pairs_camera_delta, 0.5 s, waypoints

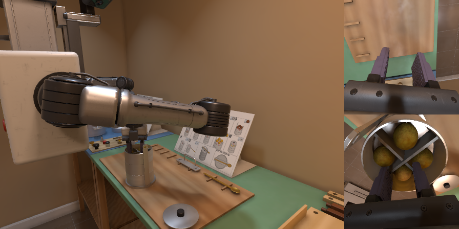R -145 145 826, 3 98 21, 100 -4 4, 38. L -231 7 1085, 12 99 -9, -95 9 -29, 42. Base. Camera 1331, -3 -98 -21

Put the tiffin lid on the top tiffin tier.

R: position x=+2 y=-62 z=-15 rotation rx=+0.0 ry=-0.7 rz=-0.1 | base forward=+0 left=+0 turn_left=+0.0
